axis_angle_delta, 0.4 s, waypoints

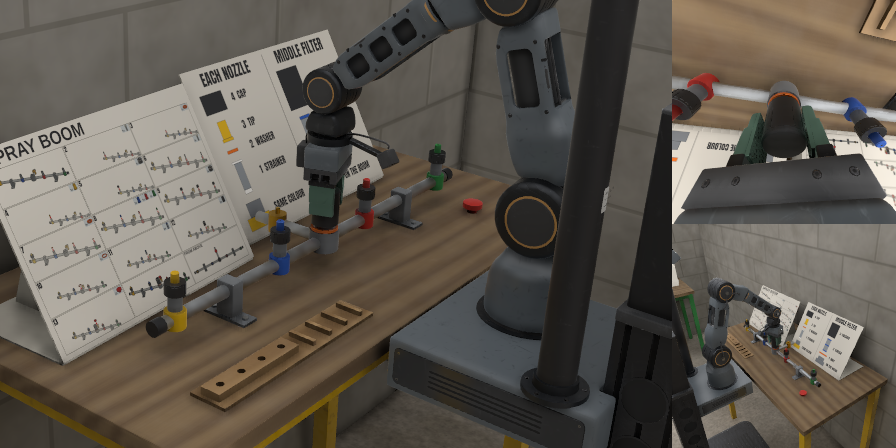R 414 35 110, 0 0 -100, -36 93 0, 43. Base. Camera -529 1365 798, 52 -75 -41, -81 -59 5

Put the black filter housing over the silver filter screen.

position: 0.0 0.0 -0.2; rotation: -0.58 0.81 -0.10 0.7; gripper: 5.8
base: 0.0 0.0 0.0
